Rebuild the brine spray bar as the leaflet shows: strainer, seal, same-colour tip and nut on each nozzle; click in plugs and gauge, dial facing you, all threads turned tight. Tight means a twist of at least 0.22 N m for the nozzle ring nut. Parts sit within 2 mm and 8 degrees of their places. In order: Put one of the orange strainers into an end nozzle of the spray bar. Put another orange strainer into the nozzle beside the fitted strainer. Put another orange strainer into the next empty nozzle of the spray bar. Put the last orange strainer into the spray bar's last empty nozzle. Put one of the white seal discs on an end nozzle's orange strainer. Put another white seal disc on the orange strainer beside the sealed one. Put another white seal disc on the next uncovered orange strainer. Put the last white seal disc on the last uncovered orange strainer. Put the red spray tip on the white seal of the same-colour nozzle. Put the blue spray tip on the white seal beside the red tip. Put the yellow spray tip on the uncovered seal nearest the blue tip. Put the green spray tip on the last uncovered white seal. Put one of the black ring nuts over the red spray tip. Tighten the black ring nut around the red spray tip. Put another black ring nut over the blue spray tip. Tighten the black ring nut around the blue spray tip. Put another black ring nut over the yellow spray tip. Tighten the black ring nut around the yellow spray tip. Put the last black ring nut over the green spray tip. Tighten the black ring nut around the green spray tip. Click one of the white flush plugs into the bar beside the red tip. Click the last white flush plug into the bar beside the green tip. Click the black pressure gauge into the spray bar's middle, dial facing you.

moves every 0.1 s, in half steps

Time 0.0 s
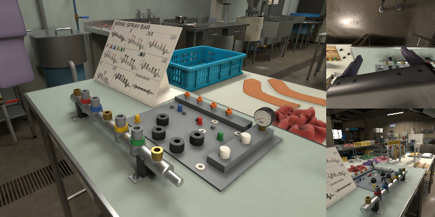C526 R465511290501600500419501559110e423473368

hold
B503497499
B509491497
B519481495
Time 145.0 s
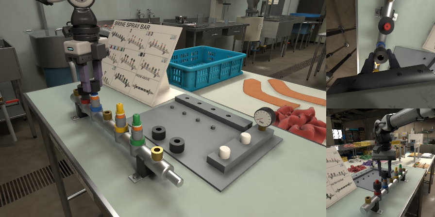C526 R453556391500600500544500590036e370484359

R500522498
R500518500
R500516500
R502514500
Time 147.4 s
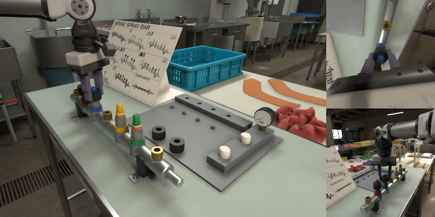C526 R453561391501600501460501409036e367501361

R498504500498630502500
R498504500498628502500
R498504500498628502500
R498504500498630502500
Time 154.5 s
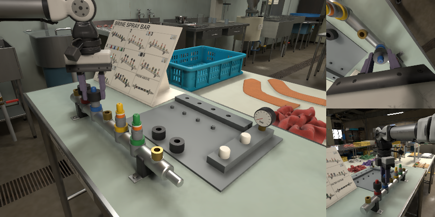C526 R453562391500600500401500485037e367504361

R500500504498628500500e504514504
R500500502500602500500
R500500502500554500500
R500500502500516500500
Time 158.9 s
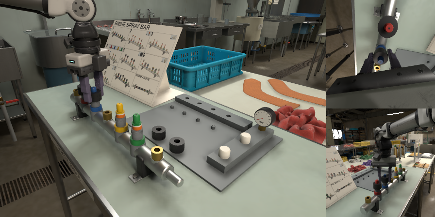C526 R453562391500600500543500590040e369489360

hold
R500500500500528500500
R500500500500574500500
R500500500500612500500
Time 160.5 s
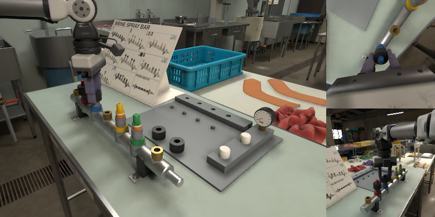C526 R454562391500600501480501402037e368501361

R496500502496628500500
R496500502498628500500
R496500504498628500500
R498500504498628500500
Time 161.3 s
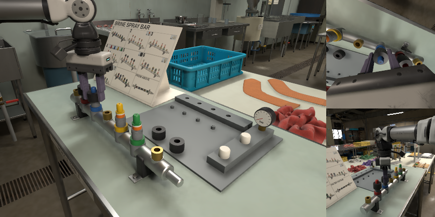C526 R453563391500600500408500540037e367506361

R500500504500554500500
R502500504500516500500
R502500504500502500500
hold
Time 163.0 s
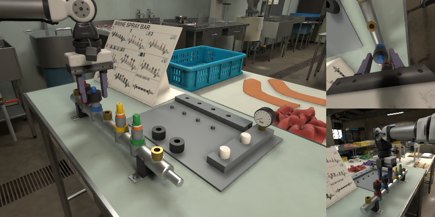C526 R453563391500600500425500434049e368503361

R500500500500378500500
R500500500500378502500
R498500500500378502500e502492500
R500500500502376502500
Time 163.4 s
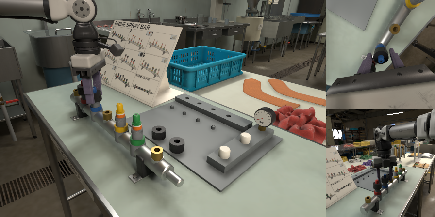C526 R453563391500600500501500400049e368500361

R500500500502376500500
R500498500502376500500
R500500500500378500500
R500500500500378500500
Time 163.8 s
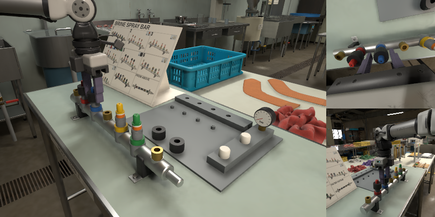C526 R453563391500600500576500435049e368497361

R500500500500378500500e500488498
R500500500500376502500
R500500500500376502500
R500500500502376502500
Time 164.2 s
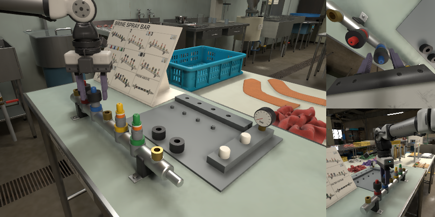C526 R453563391500600500600500505049e369494360

R500500500502378502500e502484498
R500500500500386500500
R500500500500424500500
hold
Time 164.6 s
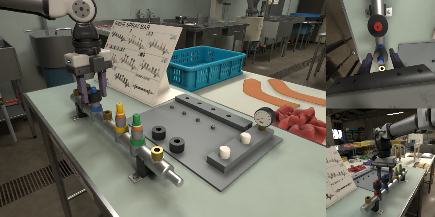C526 R453563391500600500563500578049e369491360

hold
R500500500500500500500
hold
hold
R500500500500500500475
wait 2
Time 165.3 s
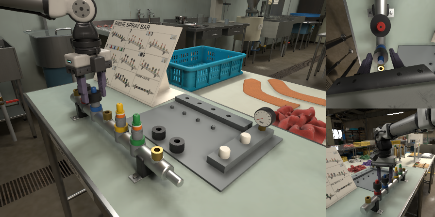C526 R453563391500600500560500580049e369491360

hold
hold
hold
R500500500500528500500
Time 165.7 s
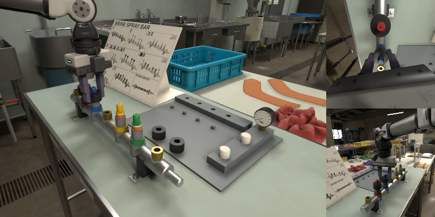C526 R453563391500600500560500580037e369491360

R500500500500574500500
R500500500500610498500
R500500500498624498500
R500500500498628498500
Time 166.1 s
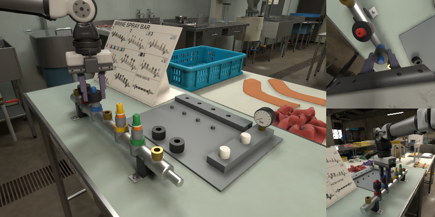C526 R453563391500600500593500538037e369493360

R500500500498628498500
R498500500498628498500
R498500500498628498500e492528499
R498500500498628498500
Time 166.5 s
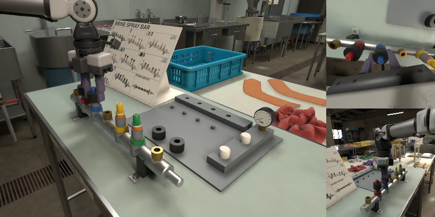C526 R453563391499600501582501442037e368497361

R498500500498626498500
R498500500498626498500
R498500500496626498500
R498500500496628498500
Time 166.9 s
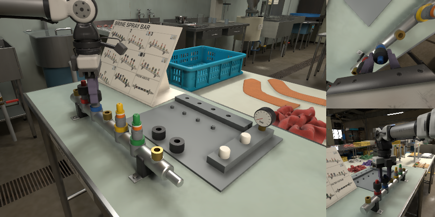C526 R454563391500600501507501400037e368500361

R496500502496628500500
R496500502496628500500
R496500502496626500500
R498500502498626500500
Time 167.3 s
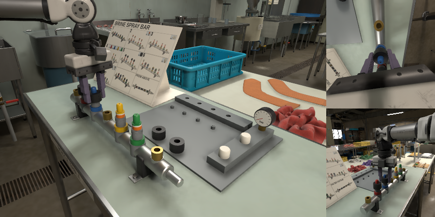C526 R454563391501600501427501431037e367503361

R498500502498626502500
R498500504498628502500e505516507
R498500504498628500500
R498500504500614500500
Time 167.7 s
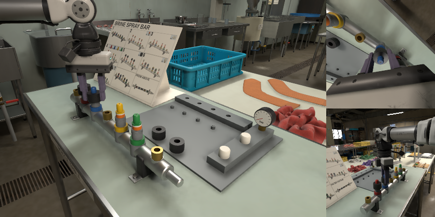C526 R453563391501600500401501513037e367506361

R500500504500590500500
R500500504500572500500
R500500502500566500500
R498500498500552500500
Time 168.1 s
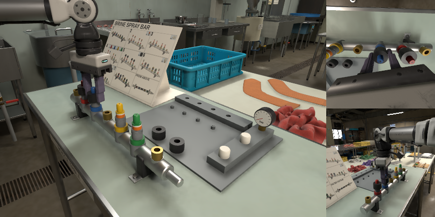C526 R454563391500600500421500562038e368506362

R498500500500528500500
hold
R498500502500502500500
hold
hold
R498500500500500500518
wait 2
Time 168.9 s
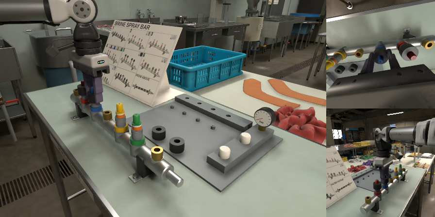C526 R453563391500600500430500571036e368506362

hold
hold
hold
R502500500
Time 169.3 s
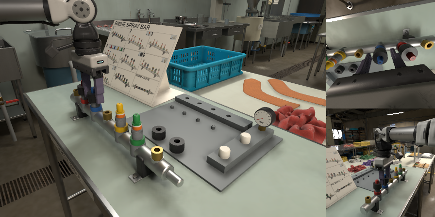C526 R453563391500600500430500571054e368506361

hold
hold
hold
R500478500
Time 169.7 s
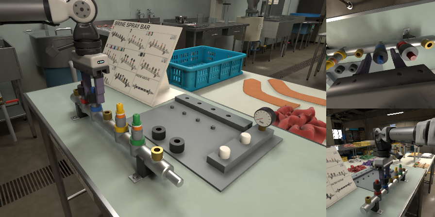C526 R453563391500600500430500571054e368506362

R502454500500498500500
R512438497500482500500
R529440493500460500500
R552460485500436500500
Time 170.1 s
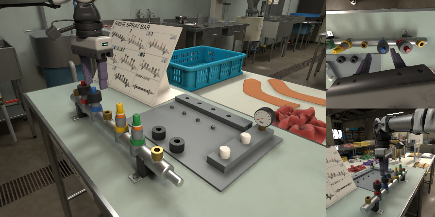C526 R457551390500600500418500557054e370500363

R570484479502420500500
R577508477500412502500
R572522479500410500500
R564530480500410500500
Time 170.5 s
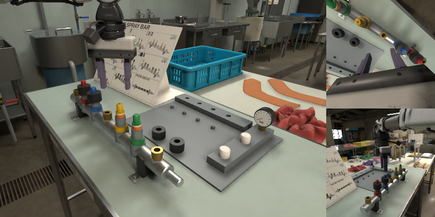C526 R472553386500600500400500500054e381495371

R562534482502410500500
R560538484502410500500
R558542484500410500500
R558544482500410500500
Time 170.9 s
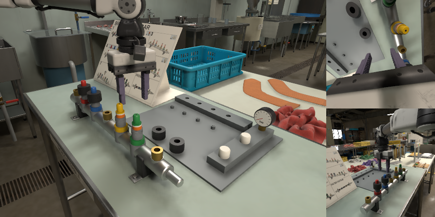C526 R484561382500600500419500441054e392494378

R562548482502410500500
R566554480502410500500
R566558480502416500500e570526527
R550552483500442498500e552532519
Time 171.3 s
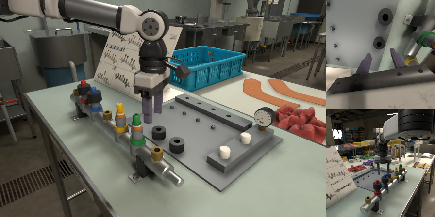C526 R497572378499600500466500406054e406496384

R529544491500470498500
R512524497500488498500
hold
hold
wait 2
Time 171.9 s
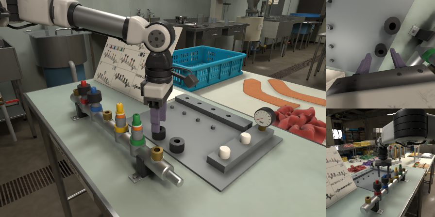C526 R499576377500600500474500404054e410500385

R500514498
R498528498
R498536498
R500532500
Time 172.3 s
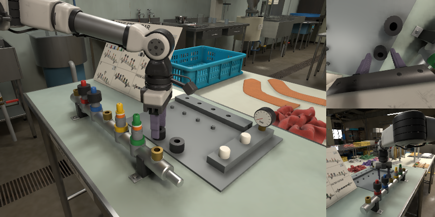C526 R499582377500600500473500404054e411502385

R500524500
R500514500
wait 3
R500500500500500500470
hold
hold
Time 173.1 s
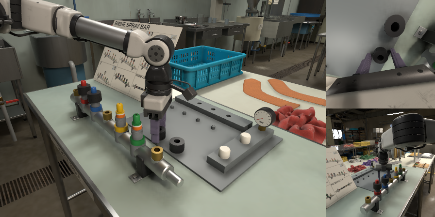C526 R499584377500600500473500404054e411504386

hold
hold
hold
hold
hold
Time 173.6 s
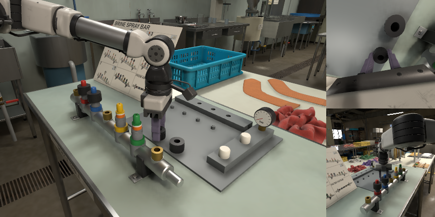C526 R499584377500600500473500404037e411504386

R500488500500490500500
R500464500500472500500
R498444500502448502500
R496434498502426502500
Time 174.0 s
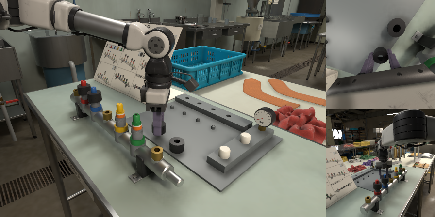C526 R499580377501600500486500401037e411501385

R494436495500412500500
R491440493500406500500
R489446493500406500500
R487450491500408502500e485468490
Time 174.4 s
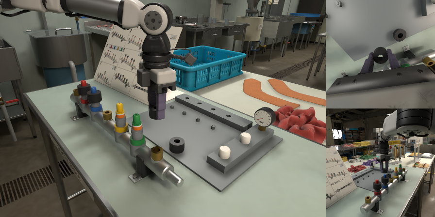C526 R497566376500600500552500415037e408493383

R483452488500408500500
R479456486500406500500
R476458483502406502500
R470462479500406502500
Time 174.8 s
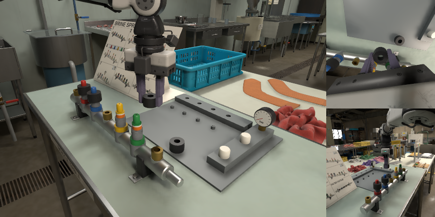C526 R493557373500600500593500464037e404485380

R464468476500406502500e466468477
R459474472500406500500e458494480
R453478467500408500500e452492475
R447480465500408500500e447492471
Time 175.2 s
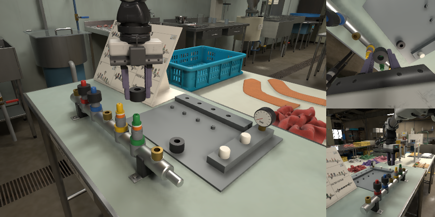C526 R485551368500600500596500528037e395481375

R451488467500426502500e452510479
R464500474500456502500e467518489
R481510486500482502500e484512496
R494508495500494500500
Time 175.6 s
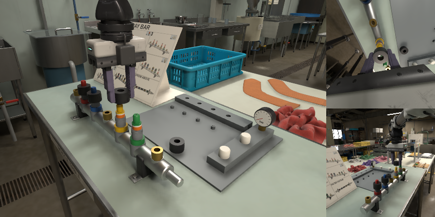C526 R478550362500600500580500560037e388482372

hold
R500500500
hold
hold
R495508508
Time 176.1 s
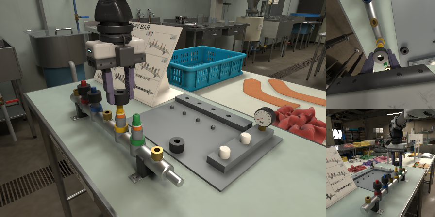C526 R477551362500600500580500560037e388483372

R491520513
R491528511
R495532506
R500528500
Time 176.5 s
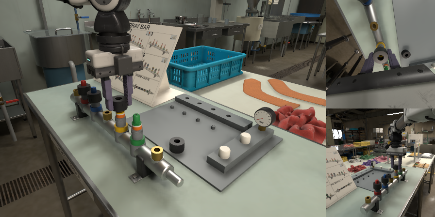C526 R476556364500600500580500560037e386485372

R500522500
R500518500
R500516500
R500514500
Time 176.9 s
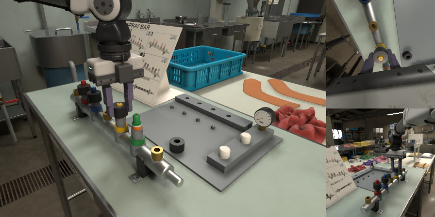C526 R476560364500600500580500560037e387487373

R500512500
hold
hold
R500502500
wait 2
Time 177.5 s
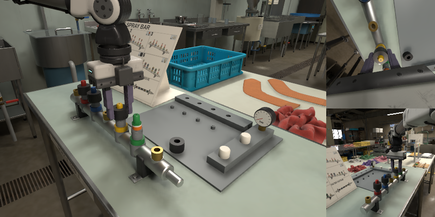C526 R476561364500600500580500560037e387487373

R500502500500550500500
R500502500498598500500
R500502500498626500500
R500502500498630500500e499530506
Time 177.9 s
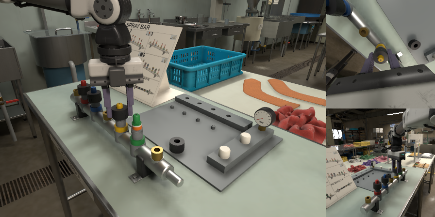C526 R476561364500600500597500523037e387490374

R500502500498630500500
R500502500498628500500
R500502500498628500500
R500502500498630500500
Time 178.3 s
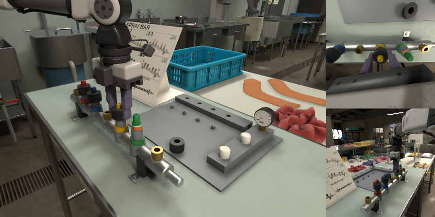C526 R476561364500600500578500438037e386495375

R500502500498630500500
R500502500498628500500e498528504
R498502500498628500500
R498502500498628500500
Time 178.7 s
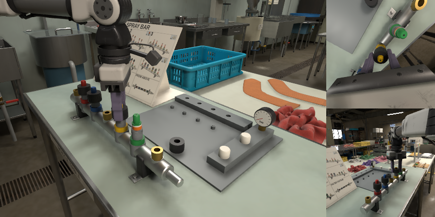C526 R476561364500600501489501401037e386499375

R498502500496630500500
R498502500496628502500
R498502500496628502500
R498502500498628502500
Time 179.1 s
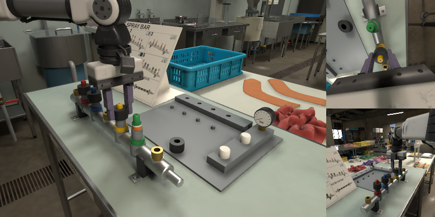C526 R476561364501600501416501446037e386503375

R498502500498630502500
R498502502498630502500e504518502
R498502502498628502500
R498502502498628502500
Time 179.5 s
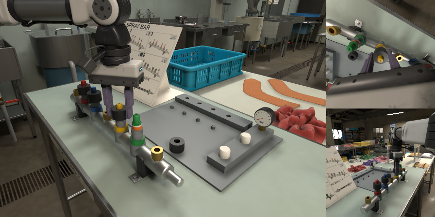C526 R476561364501600500402501522037e386506375

R500502502500628502500
R500502502500620502500
R500502502500580500500
hold
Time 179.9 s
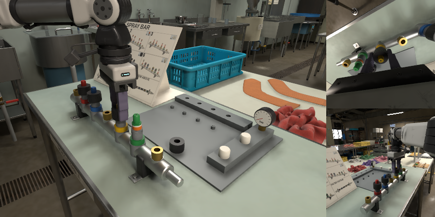C526 R476562364500600500455500589037e386508376

hold
hold
R500502502500500502512
hold
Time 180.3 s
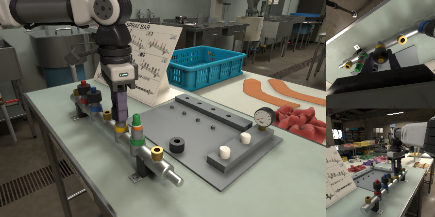C526 R476562364500600500457500590037e386508376

hold
hold
hold
hold
R500500500500472500500
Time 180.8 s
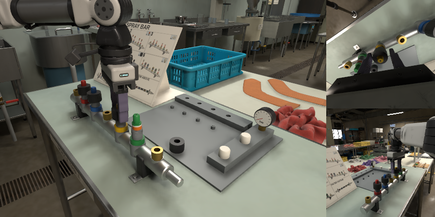C526 R476562364499600500457500590049e386508376

R500500500502426500500e498498500
R500500500502388500500
R500500500502374500500
R500500500500372500500
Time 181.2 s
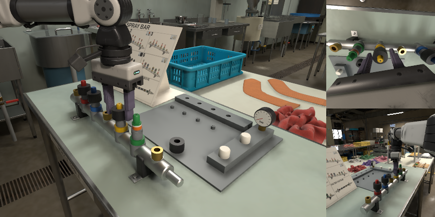C526 R476562364500600500411499546049e386506376

R500500500500372500500e500488498
R500500500502370500500
R500500500502370500500e496492500
R500500500502372500500
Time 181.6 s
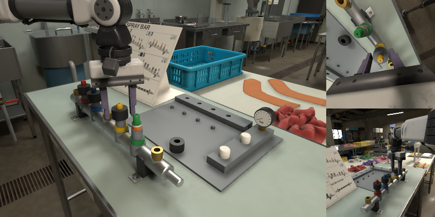C526 R476562364500600500409500459049e386504376

R500500500500372500500
R500502500500372500500
R500498500500372500500
R500498500502372500500
